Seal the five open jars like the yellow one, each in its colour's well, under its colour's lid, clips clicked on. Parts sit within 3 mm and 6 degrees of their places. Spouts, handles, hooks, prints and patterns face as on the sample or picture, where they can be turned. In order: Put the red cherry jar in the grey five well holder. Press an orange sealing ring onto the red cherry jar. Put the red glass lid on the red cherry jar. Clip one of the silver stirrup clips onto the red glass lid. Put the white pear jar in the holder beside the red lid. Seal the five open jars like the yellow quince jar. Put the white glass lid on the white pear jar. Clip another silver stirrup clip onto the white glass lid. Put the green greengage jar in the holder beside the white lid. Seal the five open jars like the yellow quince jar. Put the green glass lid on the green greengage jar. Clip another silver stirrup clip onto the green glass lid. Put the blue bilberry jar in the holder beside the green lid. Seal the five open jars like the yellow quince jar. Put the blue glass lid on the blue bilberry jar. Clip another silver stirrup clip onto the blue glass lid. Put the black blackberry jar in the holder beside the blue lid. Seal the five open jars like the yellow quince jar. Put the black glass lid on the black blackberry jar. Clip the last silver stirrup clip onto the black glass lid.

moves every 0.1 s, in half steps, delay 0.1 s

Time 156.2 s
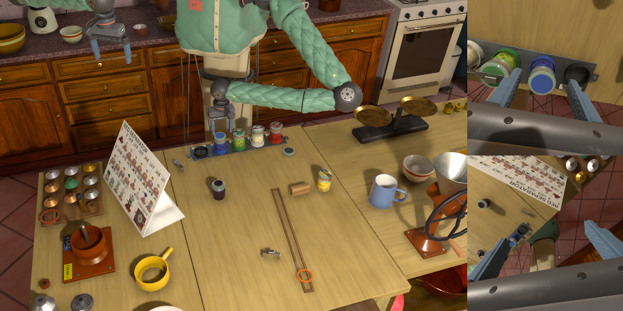C541 R394685590500600500404500527110e296648667 L488792621500600500403500476067e613724601

L541512375500510500500e535440491
L543514375500510500500e529448492
L541514381498510500500e521460493
L539514381498510500500e513468493
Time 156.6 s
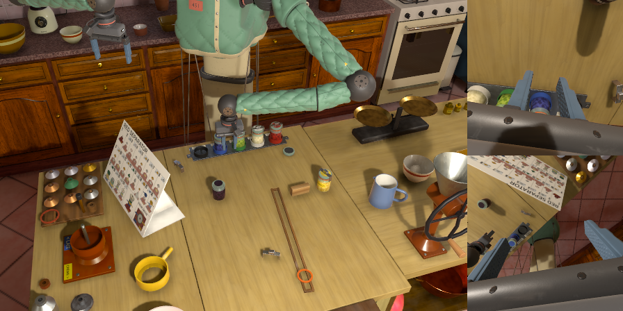C541 R394685590500600500404500527110e296648667 L497795595500600501401500483036e620712600

L539512379498510500500e507474492
L541514377500510500500e501476488
L541514381500510500500e495482486
L541514377498510500500e489486483
